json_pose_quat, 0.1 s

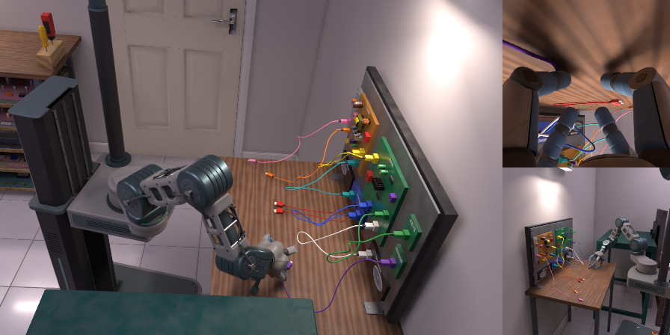R 546 -49 43, 22 70 -68, -53 67 52, 50, tips 0 -39 160, 38 0 159, 0 30 158, -30 0 157. Base. Camera 528 -918 1068, -9 78 -62, 98 18 9
{"arm": {"position": [0.546, -0.049, 0.043], "rotation": [0.205, -0.217, 0.890, 0.344], "gripper": 0.050, "thumb": [0.000, -0.039, 0.160], "index": [0.038, 0.000, 0.159], "middle": [0.000, 0.030, 0.158], "ring": [-0.030, 0.000, 0.157]}, "base": [0.000, 0.000, 0.000]}

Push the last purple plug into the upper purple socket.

{"arm": {"position": [0.545, -0.049, 0.062], "rotation": [0.205, -0.218, 0.890, 0.344], "gripper": 0.047, "thumb": [0.000, -0.033, 0.159], "index": [0.032, 0.000, 0.158]}}
